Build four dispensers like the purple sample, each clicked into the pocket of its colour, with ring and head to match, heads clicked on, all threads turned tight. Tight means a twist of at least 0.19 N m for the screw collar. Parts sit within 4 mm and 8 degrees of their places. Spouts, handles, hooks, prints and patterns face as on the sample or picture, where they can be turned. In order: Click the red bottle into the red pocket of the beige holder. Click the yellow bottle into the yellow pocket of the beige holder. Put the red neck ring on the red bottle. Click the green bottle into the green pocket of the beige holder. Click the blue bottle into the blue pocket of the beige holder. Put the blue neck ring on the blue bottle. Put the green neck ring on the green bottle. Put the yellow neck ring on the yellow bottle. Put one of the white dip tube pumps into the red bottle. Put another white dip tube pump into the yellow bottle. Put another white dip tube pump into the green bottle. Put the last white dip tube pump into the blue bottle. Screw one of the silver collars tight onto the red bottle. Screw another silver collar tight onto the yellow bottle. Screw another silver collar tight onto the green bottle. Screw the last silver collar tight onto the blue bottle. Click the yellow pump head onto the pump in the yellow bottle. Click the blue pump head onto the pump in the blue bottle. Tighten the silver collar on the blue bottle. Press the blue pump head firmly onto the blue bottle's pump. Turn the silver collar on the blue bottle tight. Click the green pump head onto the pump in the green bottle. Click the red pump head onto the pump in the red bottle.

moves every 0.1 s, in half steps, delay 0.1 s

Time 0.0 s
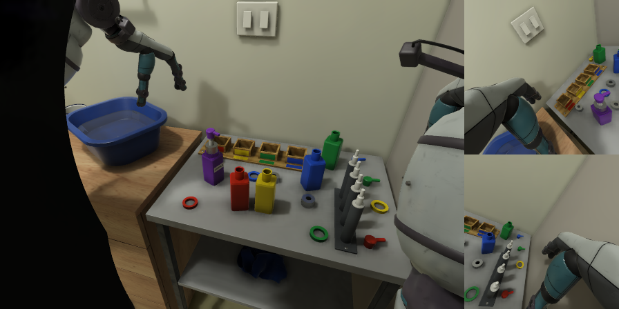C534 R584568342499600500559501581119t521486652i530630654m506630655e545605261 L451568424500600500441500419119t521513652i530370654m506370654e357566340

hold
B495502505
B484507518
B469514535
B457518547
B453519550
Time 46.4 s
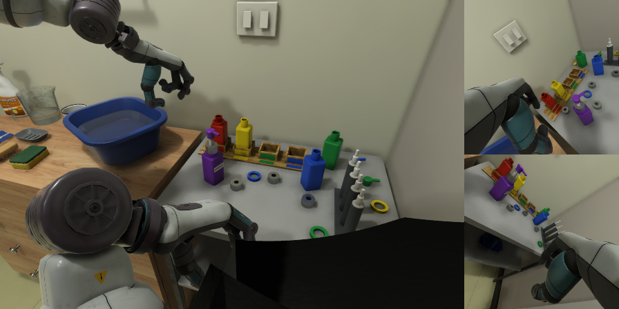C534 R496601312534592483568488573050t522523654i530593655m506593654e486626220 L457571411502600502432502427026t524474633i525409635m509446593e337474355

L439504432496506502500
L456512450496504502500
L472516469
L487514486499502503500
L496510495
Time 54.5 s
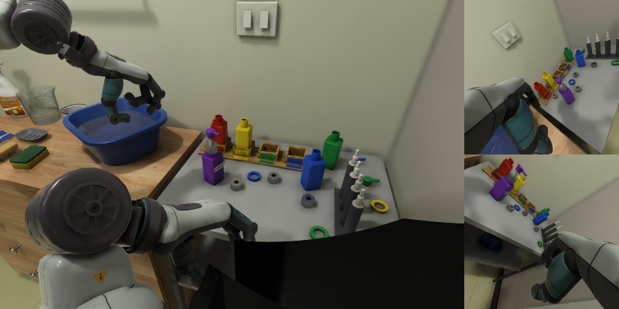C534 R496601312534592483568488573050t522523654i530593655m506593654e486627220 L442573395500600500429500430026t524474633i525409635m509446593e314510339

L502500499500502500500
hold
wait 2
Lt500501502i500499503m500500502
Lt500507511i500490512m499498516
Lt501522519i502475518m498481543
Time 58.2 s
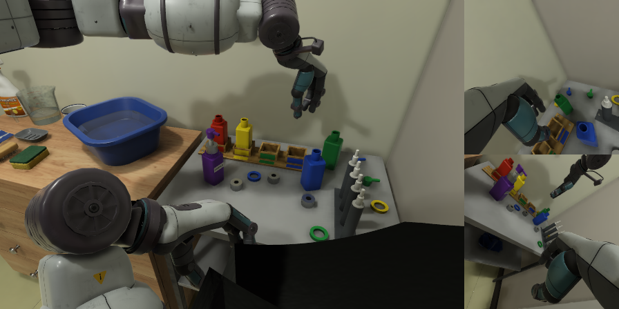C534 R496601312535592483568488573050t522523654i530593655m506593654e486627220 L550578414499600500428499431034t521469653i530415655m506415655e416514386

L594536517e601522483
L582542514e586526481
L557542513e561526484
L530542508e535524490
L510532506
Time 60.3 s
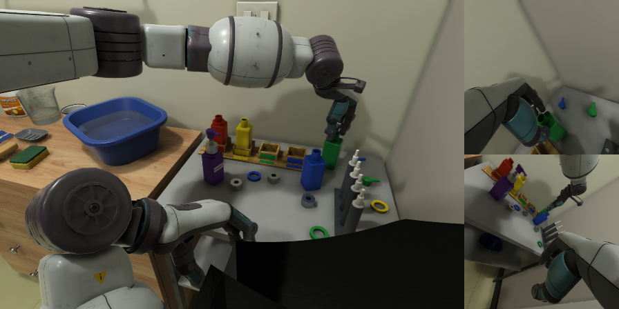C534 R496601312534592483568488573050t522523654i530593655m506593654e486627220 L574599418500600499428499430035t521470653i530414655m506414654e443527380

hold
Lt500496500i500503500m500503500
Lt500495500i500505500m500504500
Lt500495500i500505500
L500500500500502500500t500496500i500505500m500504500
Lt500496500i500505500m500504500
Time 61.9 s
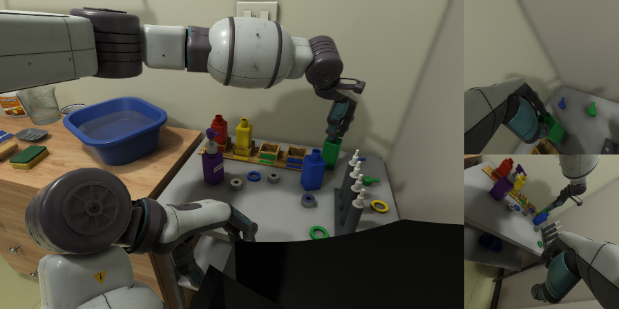C534 R496601312534592483568488573050t522523654i530593655m506593654e486627220 L574599418500600499428499431016t522463653i530425655m506428655e443527380

Lt500489497i500506498m500503498
Lt501489497i499507498m500504498
hold
hold
L500488500
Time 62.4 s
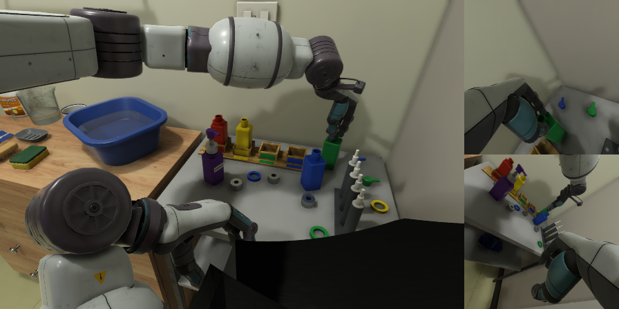C534 R496601312534592483568488573050t522523654i530593655m506593654e486627220 L574599418500600499428499431014t521461653i530425655m505429654e443527380

L496472502500498500500
L478452506500494500500e478468510
L456442510500490500500e459460515
L432442519500486500500t501488497i500509497e436464519
L412456524498484501500t501487496i500510497m501504498e423474519
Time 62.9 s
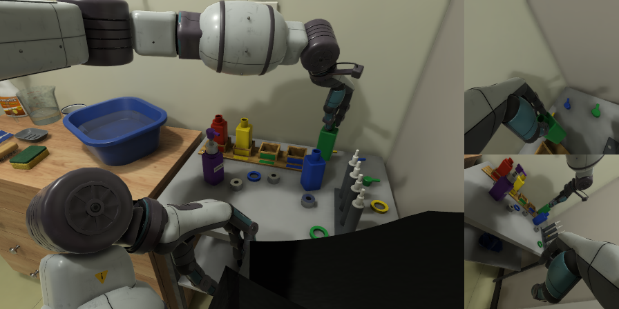C534 R496601312534592483568488573050t522523654i530593655m506593654e486626220 L567587420500600500432500426014t522461653i529425655m505429654e435520383

L398472528498482501500t501485496i500511496m501505498e413482517
L397478529500480500500e410484512
L397488529498480501500e413490508
L400494527498482501500e418492504
L410502525499484503500e425496500
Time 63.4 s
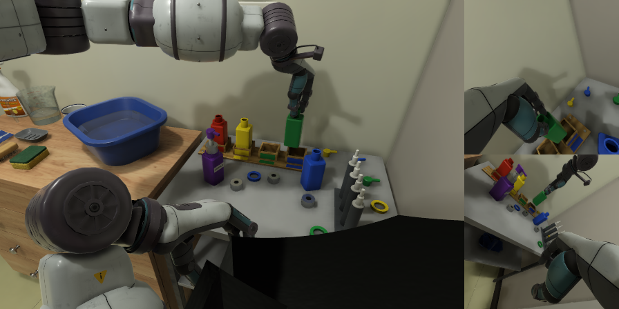C534 R496601312534592483568488573050t522523654i530593655m506593654e486627220 L540583427501600499446499416013t521461653i530426654m506429654e412517386

L424508521501488502500t501488496i500508497m500504498e439500498
L449520513499492503500t501489497i500507498m500503499e462508498
L473522508t501490497i499506498e479508499
L492518502t501489497i499507498
L498508501t501490498
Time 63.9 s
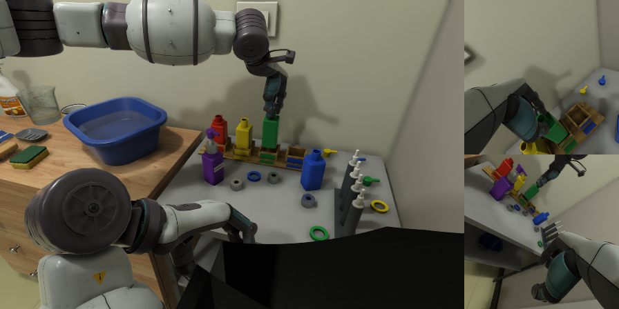C534 R495601312534592483568488573050t522523654i530593655m506593654e486627220 L528587430500600499451499413013t521461653i530425654m505429654e402518386

hold
L500502500
hold
hold
L504506498504502498500
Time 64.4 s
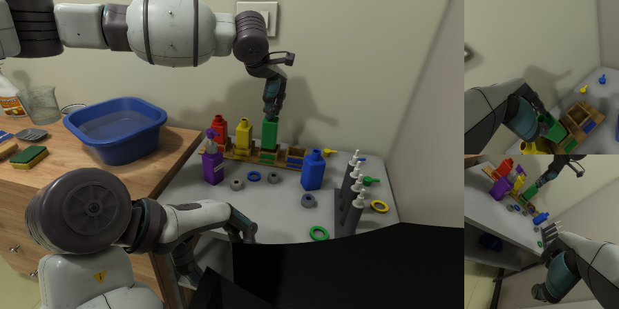C534 R496601312534592483568488573050t522523654i530593655m506593654e486627220 L528587431500600499451499413014t521461653i530425654m505429654e402518386

L505512497505506497500
L502522499505506497500
L501528502
L500536500
L502536499
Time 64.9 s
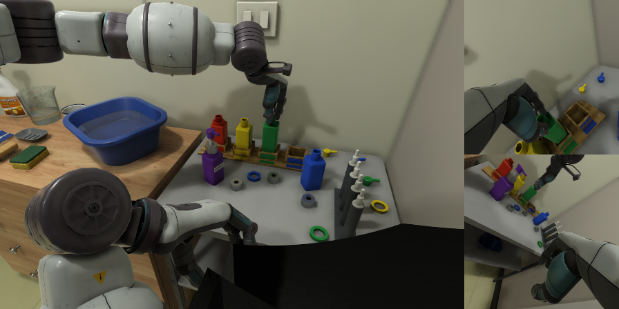C534 R496601312534592483568488573050t522523654i530593655m506593654e486627220 L529592431501600502449502414014t521461653i530425654m505429655e402521386

L500528500e502506499
L500516500e502500499
hold
L500502500
hold
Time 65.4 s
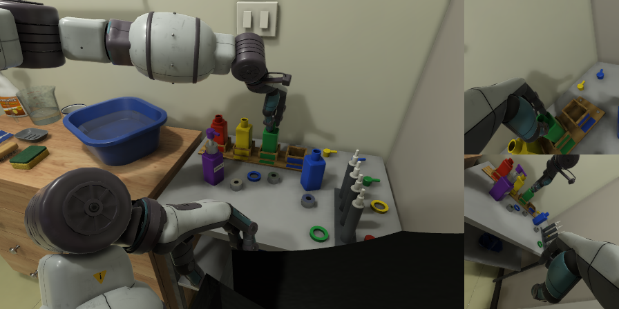C534 R496601312534592483568488573050t522523654i530593655m506593654e486626220 L529597431501600502449502414014t521461653i530425654m505429655e402523385

hold
Lt500495499i500504499m500502499
Lt501500500i500501500m500501500
Lt500501500i500499500m500499500
hold
Lt500501500i500499500m500498500
Li500498500m500498500
L500502500500498500500t500505500i500495500m500494500
L500500500t500508500i500491500m500487500
hold
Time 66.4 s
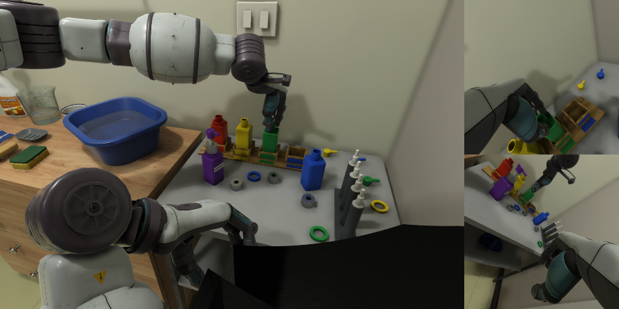C534 R496601312534592483568488573050t522523654i530593655m506593654e486626220 L529597431501600502449502414022t521465653i530420655m505424655e403523385

Lt500503500i500496500m501493500
hold
L500498500
L500488500
L501476497
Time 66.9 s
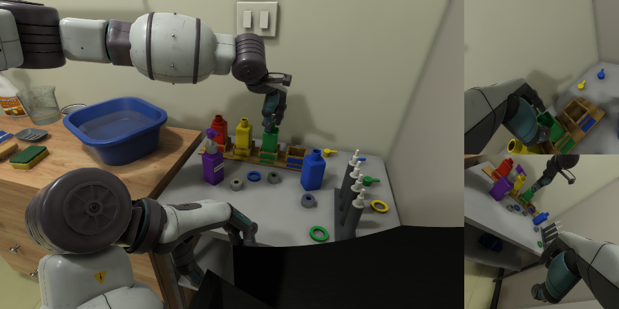C534 R496601312534592483568488573050t522523654i530593655m506593654e486626220 L529597431501600502449502414035t521470653i530415655m506414655e403523385

L508460485500496500500
L520454468498494501500
L539458446498490501500e537480504
L552472427498486501500e553484504
L559484414499484503500e567494501
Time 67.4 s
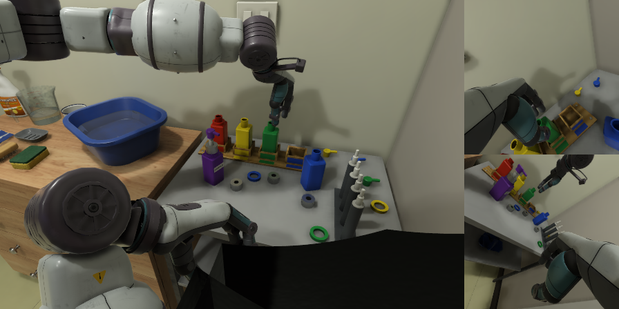C534 R495601312534592483568488573050t522523654i530593655m506593654e486626220 L536587420501600501456501410035t521470653i530415655m506414655e408519386

L561492414499482503500e572500499
L559500414498482501500e580504495
L558504417498484501500e576506493
L550510428498488501500e569510492
L541520441499490503500e557514490
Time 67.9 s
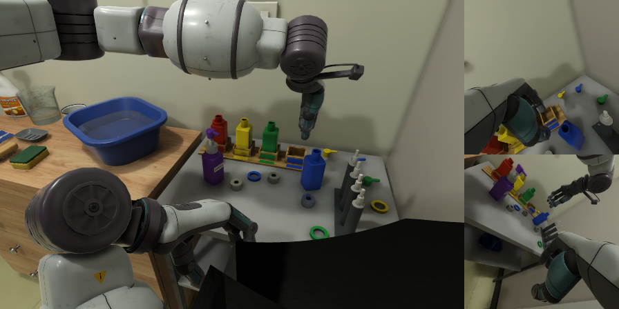C534 R496601312534592483568488573050t522523654i530593655m506593654e486626220 L549586401501600500468500405035t521470653i530415655m506414655e423520385

L525524464e539516493
L514522482500496500500e520512495
L502520495
L499510498
hold
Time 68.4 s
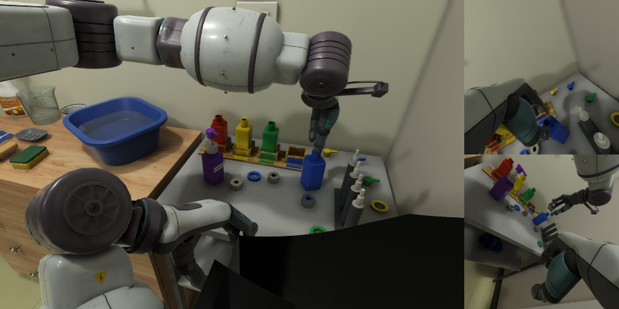C534 R496601312534592483568488573050t522523654i530593655m506593654e486627220 L554591394500600500472500404035t521470653i530415655m506414655e432523384

hold
hold
L501508502
L501516502
L500520500497500499500
L500518500
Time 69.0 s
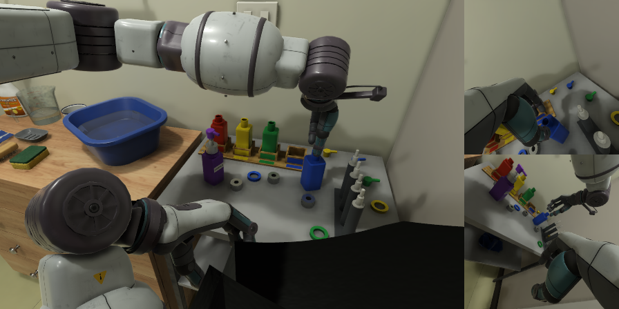C534 R496601312534592483568488573050t522523654i530593655m506593654e486627220 L554594394500600500472500404035t521470653i530415655m506414655e432524383

L499522503
L500528500
L500524500
L500514500
L501506502
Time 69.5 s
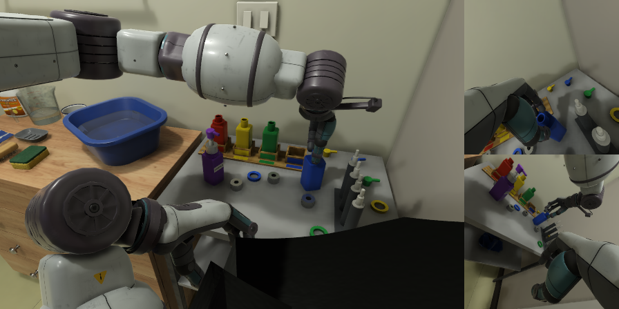C534 R496601312534592483568488573050t522523654i530593655m506593654e486627220 L554599394500600499472499404035t521470653i530415655m506414655e432528383

L500502500
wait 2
Lt500496500i500502500m500502500
Lt500493500i500505500m500505500
Li500505500
Lt500495500i500505500m500505500
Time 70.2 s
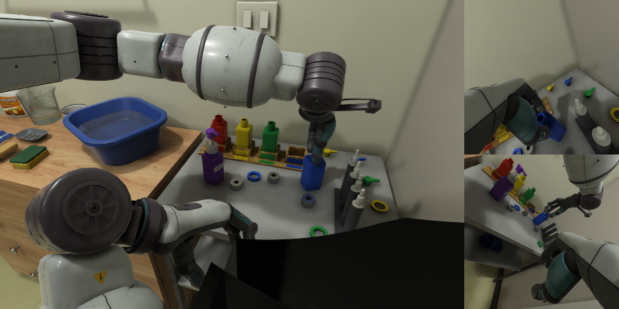C534 R496601312534592483568488573050t522523654i530593655m506593654e486627220 L554600394501600499472499404030t521467653i530417655m506416655e432528383

Lt500496500i500505500m500505500
Lt500496500i500505500m500505500
Lt500495500i500506500m500505500
Lt500501500i500500499m500505500
Lm500505500
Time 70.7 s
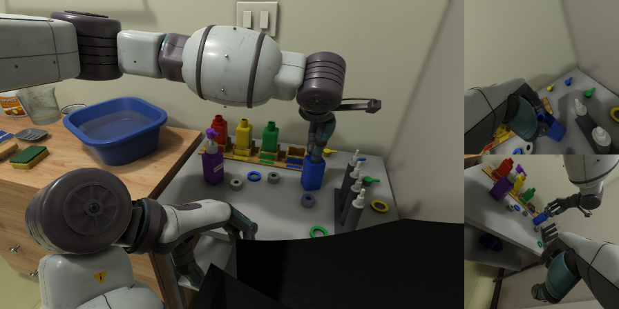C534 R496601312534592483568488573050t522523654i530593655m506593654e486627220 L554600394501600499472499404017t521461654i530423655m506424655e432528383

Lm500505499
Lt500497499m500500499
Lt501491498i500503500m500501499
L500498500500502500500t501489497i500505499
L500488500m500503499e499486503
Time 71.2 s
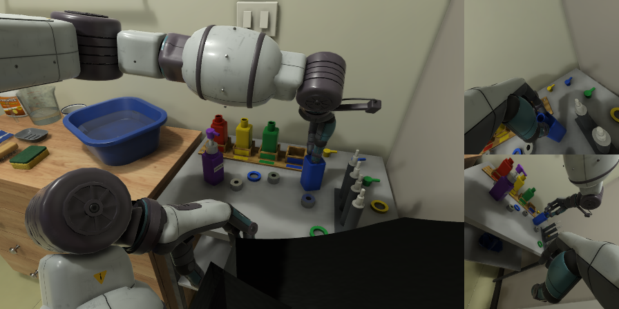C534 R496601312534592483568488573050t522523654i530593655m506593654e486627220 L554600394501600499472499404016t521461653i530422654m506427654e432528383

L499474503500504500500t500490497i499507498m500504498e495478504
L498450514500512500500t501490497i499508498m500505498e484468508
L495436531500522500500e471462509
L491436555500528500500t501489497e460462510
L487452575500534500500e453470509
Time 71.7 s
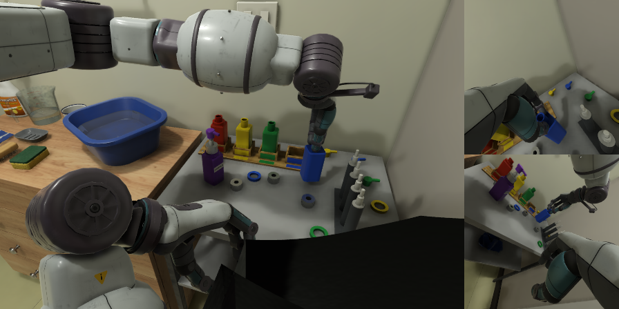C534 R496601312534592483568488573050t522523654i530593655m506593654e486627220 L554591397500600499464499407014t521460653i530423654m506428654e429522384

L486472586500536500500t501487496i500509497e457482507
L485480589499534498500t501485496i500510497m500505498e461488505
L486494582499530498500e470498503
L488506572499524498500t502485496e480504500
L494518547500516500500
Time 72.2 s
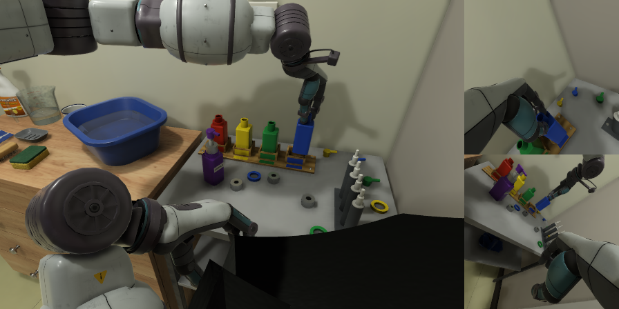C534 R496601312534592483568488573050t522523654i530593655m506593654e486626220 L550583420499600499437498423013t520459653i530423654m505428654e419517386

L496524524502510499500
L499520507
Lt502491498i499508498m501503499
L500500500
hold
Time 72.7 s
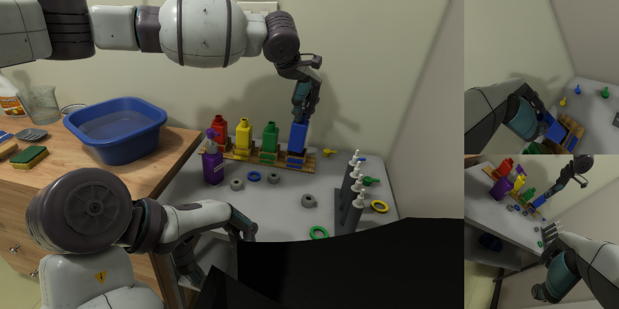C534 R496601312534592483568488573050t522523654i530593655m506593654e486626220 L549587424499600499432499427013t521459653i530423655m505428654e418519386

hold
hold
L499502498501494497500
L499506498502488495500
L498508496501486493500
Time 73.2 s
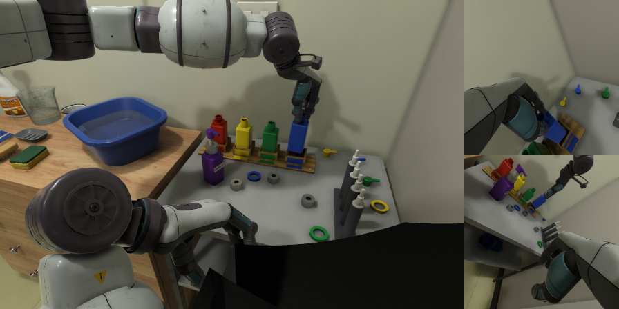C534 R496601312534592483568488573050t522523654i530593655m506593654e486626220 L549587424500600499433500426014t521460653i530423655m506428654e418520386

L497510499502486495500
L499520498
L500530500
L500536500e502514499
L500534500e502512499
